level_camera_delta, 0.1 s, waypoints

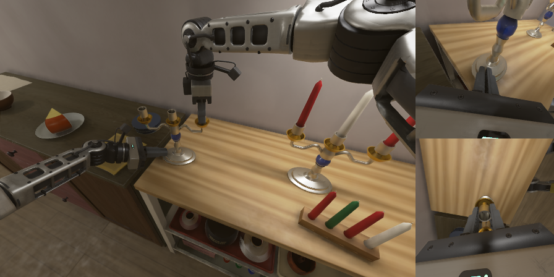R -18 292 416, 0 100 0, 7 0 -100, 24. L -161 454 421, 84 39 38, 42 0 -91, 3. Base. Head -5 43. Camera 484, 0 68 74, 100 0 0

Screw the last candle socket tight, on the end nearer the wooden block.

R500500502500509500508 L503506499499500501503 B500500500 E502500
